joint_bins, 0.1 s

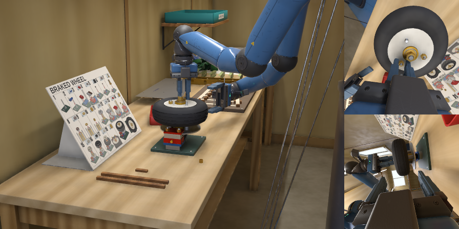R joints 47 1 63 80 -110 -27, 388 -243 129, 41 91 0, 0 0 -100, 88. L joints -37 24 83 0 -107 148, 473 -85 178, 0 0 -100, 93 36 0, 19. Torso joints 817. Camera 179 1456 556, 21 -94 -28, -98 -21 -1

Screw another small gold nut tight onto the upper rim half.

128 128 128 128 128 128 238 128 128 128 128 128 128 0 128
